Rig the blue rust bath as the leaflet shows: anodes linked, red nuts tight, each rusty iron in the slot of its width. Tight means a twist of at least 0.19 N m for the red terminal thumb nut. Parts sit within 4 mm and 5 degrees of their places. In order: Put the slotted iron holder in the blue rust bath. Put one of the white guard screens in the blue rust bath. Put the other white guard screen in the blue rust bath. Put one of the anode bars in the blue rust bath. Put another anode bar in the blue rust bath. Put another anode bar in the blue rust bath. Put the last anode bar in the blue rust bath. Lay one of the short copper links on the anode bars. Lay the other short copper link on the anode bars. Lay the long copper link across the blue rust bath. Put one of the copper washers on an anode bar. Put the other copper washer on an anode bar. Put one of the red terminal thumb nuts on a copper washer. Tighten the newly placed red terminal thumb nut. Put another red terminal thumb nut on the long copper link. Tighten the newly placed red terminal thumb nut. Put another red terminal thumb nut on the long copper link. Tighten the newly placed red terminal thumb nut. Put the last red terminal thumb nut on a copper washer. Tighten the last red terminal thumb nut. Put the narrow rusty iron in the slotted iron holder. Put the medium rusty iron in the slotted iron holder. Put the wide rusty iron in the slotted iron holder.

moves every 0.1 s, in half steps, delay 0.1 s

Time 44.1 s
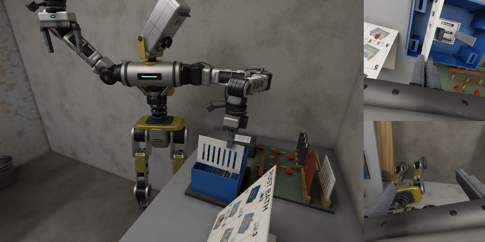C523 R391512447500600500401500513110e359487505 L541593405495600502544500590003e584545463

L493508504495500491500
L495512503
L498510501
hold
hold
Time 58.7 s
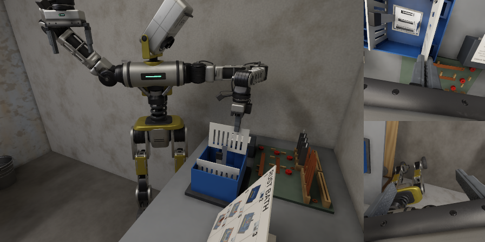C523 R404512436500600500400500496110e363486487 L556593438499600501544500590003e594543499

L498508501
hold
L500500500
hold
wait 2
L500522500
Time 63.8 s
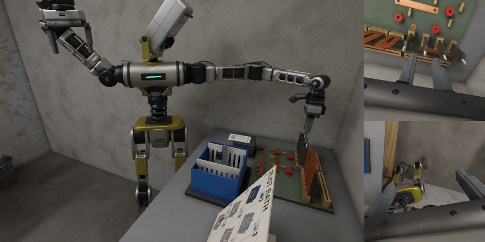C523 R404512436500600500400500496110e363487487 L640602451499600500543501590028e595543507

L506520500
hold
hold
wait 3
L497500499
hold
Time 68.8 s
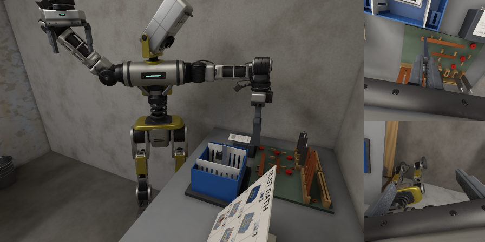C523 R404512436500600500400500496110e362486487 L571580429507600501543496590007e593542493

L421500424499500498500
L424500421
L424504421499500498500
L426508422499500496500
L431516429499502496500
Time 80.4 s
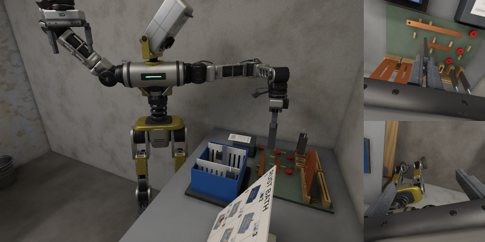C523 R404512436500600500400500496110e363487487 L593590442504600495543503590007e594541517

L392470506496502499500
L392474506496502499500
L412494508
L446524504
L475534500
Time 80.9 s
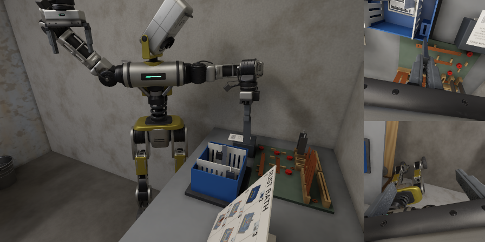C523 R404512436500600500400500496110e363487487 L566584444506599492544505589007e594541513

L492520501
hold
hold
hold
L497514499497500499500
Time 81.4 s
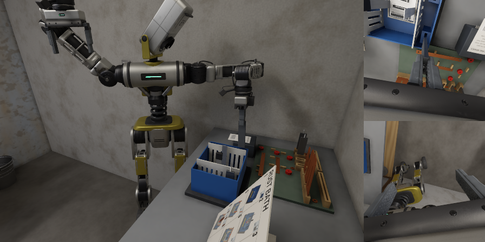C523 R404512436500600500400500496110e363487487 L563589444505600492544505589007e594542512

L497528499
L498530501
L500524500
L500518500
L498512501
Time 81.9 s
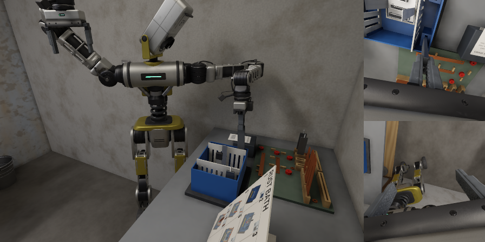C523 R404512436500600500400500496110e363487487 L563595444506599491545506589007e594542513

L498506505
L496500508
hold
L499498503502500499500
L503500497505500502500
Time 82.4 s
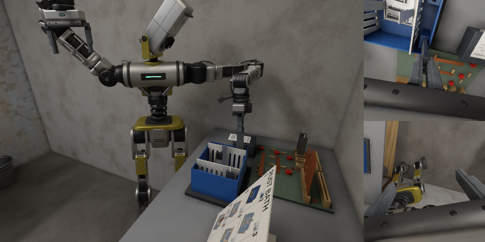C523 R404512436500600500400500496110e363487487 L562597445506599491544506589007e594541513

L506502492510500505500
L507502489513500506500
L507502489511500507500
L504504492
L501506497503500501500
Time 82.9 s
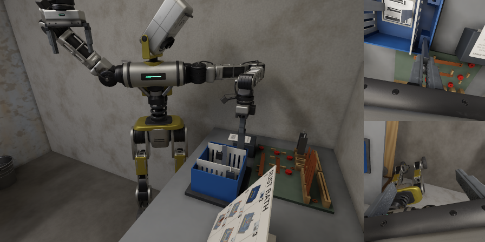C523 R404512435500600500400500496110e363487487 L564597443501600499544501590007e595542509

L501504497
hold
hold
hold
L500520500
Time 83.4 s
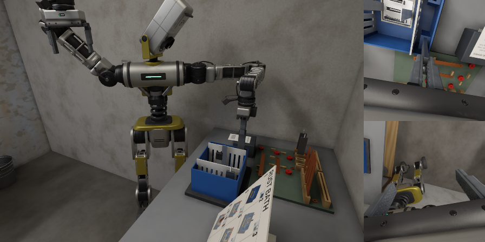C523 R404512436500600500400500496110e363487487 L564598442500600500544500590007e595543508

L500544500
L500556500
L500556500
L500548500
L500538500
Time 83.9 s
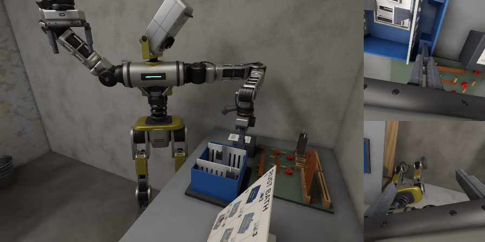C523 R404512436500600500400500496110e363487487 L564611442500600500544500590007e595544507

L500528500
L500520500
L500510500
L500502500
hold
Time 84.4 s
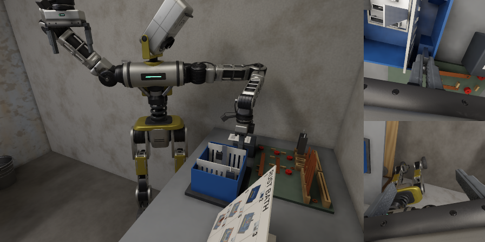C523 R404512436500600500400500496110e363487487 L564617442500600500544500590007e595545505

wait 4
L501498502
hold
hold
L500500500500500500512
hold
L500496500
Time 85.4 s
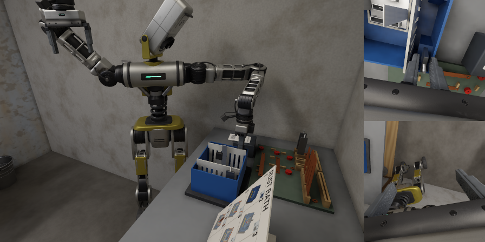C523 R404512436500600500400500496110e363487487 L564617442500600499544501590019e595544506

L500478500
L500456500
L505434502
L514422504500500500509
L546438511
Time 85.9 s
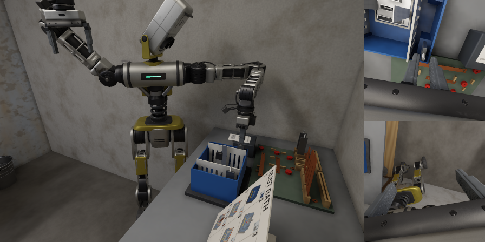C523 R404512436500600500400500496110e363487487 L565606443500600499544501590019e595543508

L582464518e498494549
L601484522e497498552
L606496524
L608500524
L606500524
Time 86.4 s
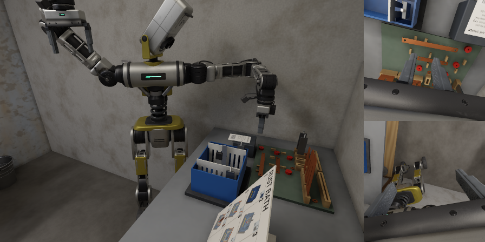C523 R404512436500600500400500496110e363487487 L588599448499600499544501590028e593541520

L605500523
L606500524
L606500524
L608500524501498497500e503508490
L607500522
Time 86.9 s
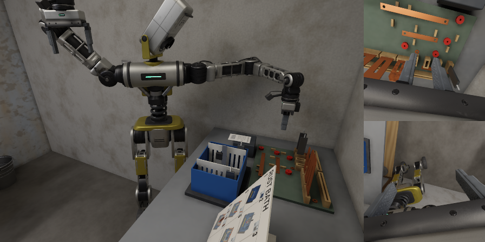C523 R404512436500600500400500496110e363487487 L617599455499600499544501590028e593539523

L605500521
L603506521
L596514520
L564532514
L532544506
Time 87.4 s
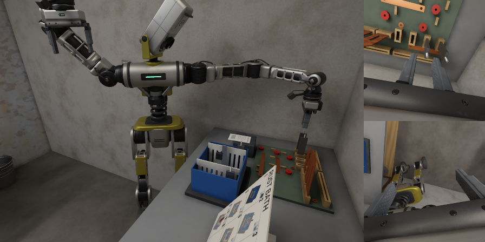C523 R404512436500600500400500496110e363487487 L644601461499600500543501590028e594542514

L511530500
L502510499
hold
hold
L499522498
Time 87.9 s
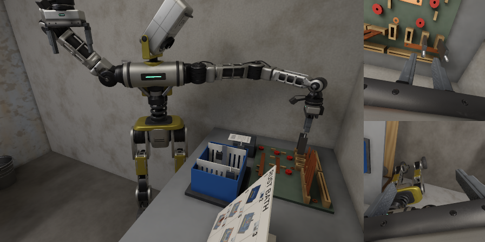C523 R404512436500600500400500496110e363487487 L646606462500600500543500590028e594543511

L499544498500498500500
L499552498
L502548499
L500538500
L500528500
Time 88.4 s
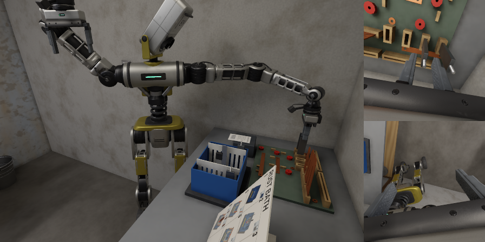C523 R404512436500600500400500496110e363487487 L646617462500600500543500590028e595544509

L501514502
L500504500
hold
L500500500500500500472
hold
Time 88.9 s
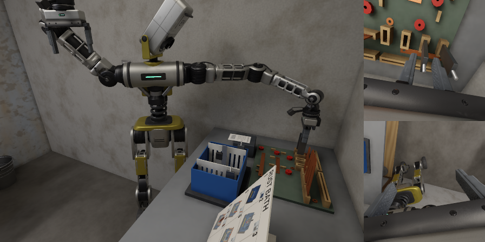C523 R404512436500600500400500496110e363487487 L646620462500600500543500591027e595544508

hold
hold
L500496500
L500478500
L497454499
L492432496
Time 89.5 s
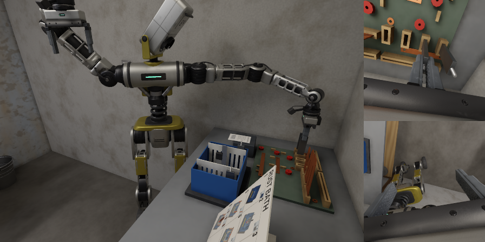C523 R404512436500600500400500496110e363487487 L646617462500600500543500590007e595544508

L485418493
L460422476494500500500
L433436460487500500500e499496540
L418446452485500501500
L415452449485500501500
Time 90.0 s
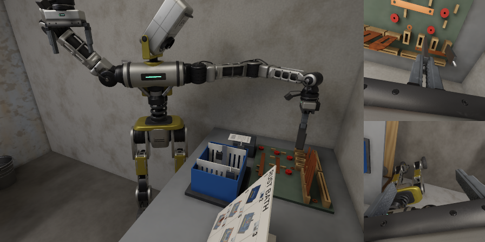C523 R404512436500600500400500496110e363487487 L636598455501600494543505590007e594541517

L414454447487500500500
L412456448488500502500
L410456449486500503500
L410456449485500501500
L410456449485500501500
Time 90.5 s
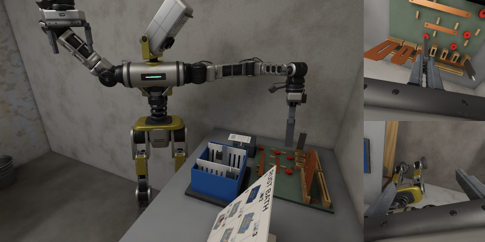C523 R404512436500600500400500496110e363487487 L612586441501598482542516589007e593541521

L408460449485500501500
L407464452485500501500
L406468455487502500500
L403472460492502501500
L402476462497500499500
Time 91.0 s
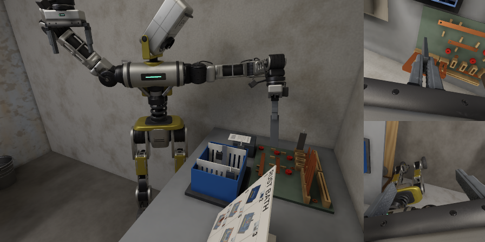C523 R404512436500600500400500496110e363487487 L587576428501595470543527586007e594541515

L401480465506500498500
L398486468511500496500e492502405
Re496498501 L396492470514500497500e488496398
L398494474514500497500e476494394
L397498477516500497500e470496396
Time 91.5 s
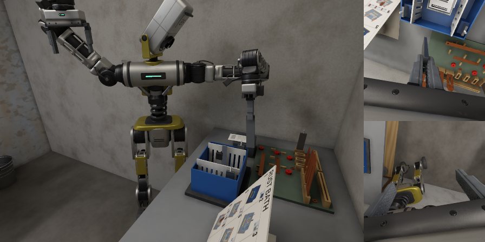C523 R404512436500600500400500496110e363486487 L559572419504597478543518588007e593542493

L395500479515500495500e459496394
L395502479513500495500e450492399
L395504479514500497500e442480406
L395506479514502497500e437462416
L398512481514502497500e431454424
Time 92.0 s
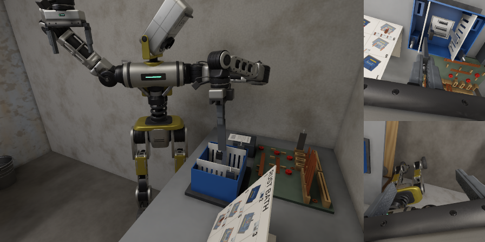C523 R404512436500600500400500496110e363487487 L531573413508599492544504590007e581539464

L414536483512500498500e439470441
L434562487509500497500
L462566494
L487556498
L498530501
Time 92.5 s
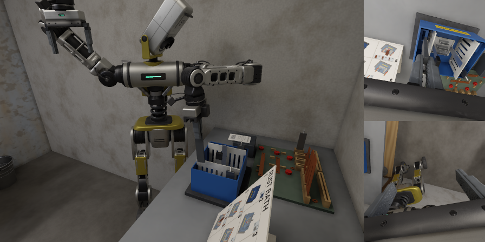C523 R404512435500600500400500496110e363487487 L513586409511599500544495590007e567535449

L500510500
hold
hold
L503514501
L503528501502498499500
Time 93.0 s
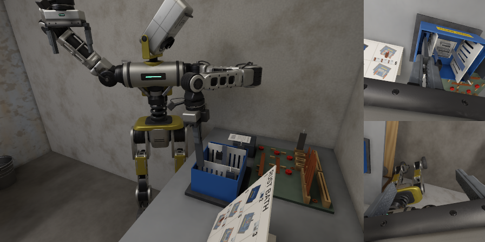C523 R404512436500600500400500496110e363487487 L513589409510599500544495590007e567537449

L503532501
L500524500
L500518500
L500512500
L496506499
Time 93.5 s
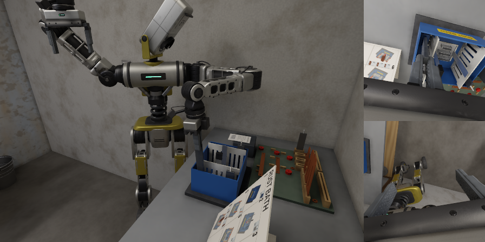C523 R404512436500600500400500496110e363487487 L513596409511599501543494590007e567541449

L491502499
L491502499
L497498499501500502500
L504498501501500508500
L509500501498500513500
